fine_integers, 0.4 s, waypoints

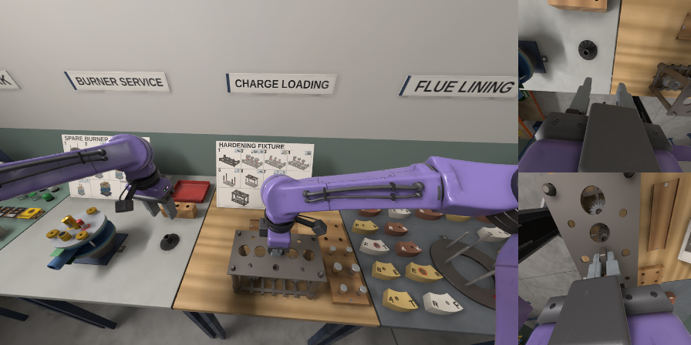R 373 -26 1024, -1 -1 -100, 100 -1 -1, 12. L 442 310 1066, 0 0 -100, -12 -99 0, 47. Base. Camera 137 5 1482, 77 5 -63, 7 -100 0
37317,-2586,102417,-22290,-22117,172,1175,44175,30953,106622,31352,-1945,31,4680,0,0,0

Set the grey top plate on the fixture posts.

37238,-2576,102369,-22305,-22126,141,2175,44085,30969,106652,31350,-1941,46,4680,-3,0,5
